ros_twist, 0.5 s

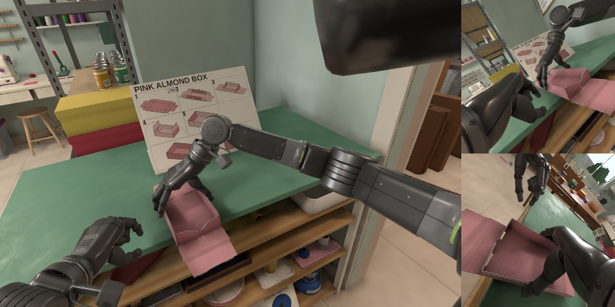R 598 -5 879, 2 6 -100, 19 98 6, 96, tips 15 -25 115, 21 107 123, 4 107 124, -12 107 122, -28 102 104. L 523 124 909, 34 -46 -82, -73 42 -54, 12, tips 15 -28 124, 15 -66 125, 6 -44 74, -10 -40 66, -21 -39 60. Camera 117 113 1319, 74 -42 -52, -53 -85 -7

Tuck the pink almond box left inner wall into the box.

right_twist: {linear: {x: 0.033, y: -0.081, z: 0.003}, angular: {x: 0.01, y: -0.01, z: -0.68}}
right_gripper: {position: 0.096}
right_thumb: {thumb_x: 0.000, thumb_y: 0.000, thumb_z: 0.000}
right_index: {index_x: 0.000, index_y: 0.000, index_z: 0.000}
right_middle: {middle_x: 0.000, middle_y: 0.000, middle_z: 0.000}
right_ring: {ring_x: 0.000, ring_y: 0.000, ring_z: 0.000}
right_little: {little_x: 0.000, little_y: 0.000, little_z: 0.000}
left_twist: {linear: {x: -0.087, y: -0.135, z: -0.039}, angular: {x: 0.08, y: -0.20, z: -0.38}}
left_gripper: {position: 0.012}
left_thumb: {thumb_x: 0.000, thumb_y: 0.000, thumb_z: 0.000}
left_index: {index_x: 0.000, index_y: 0.000, index_z: 0.000}
left_middle: {middle_x: 0.000, middle_y: 0.000, middle_z: 0.000}
left_ring: {ring_x: 0.000, ring_y: 0.000, ring_z: 0.000}
left_little: {little_x: 0.000, little_y: 0.000, little_z: 0.000}
